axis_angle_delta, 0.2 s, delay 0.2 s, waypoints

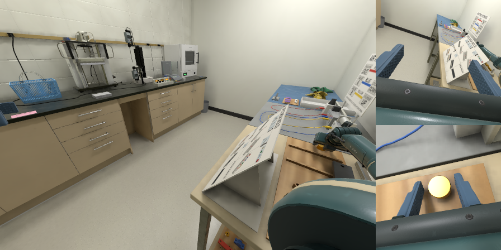R 247 -922 31, 28 -66 -69, -92 -40 0, 52. L 412 139 369, 34 -94 -7, -93 -35 13, 110. Base. Camera 110 -42 449, 78 -40 -49, -46 -89 0

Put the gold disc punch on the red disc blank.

right position: 0.0 0.0 0.0; rotation: 0.38 0.03 -0.93 0.8; gripper: 2.9
left position: 0.0 0.0 0.0
base: 0.0 0.0 0.0
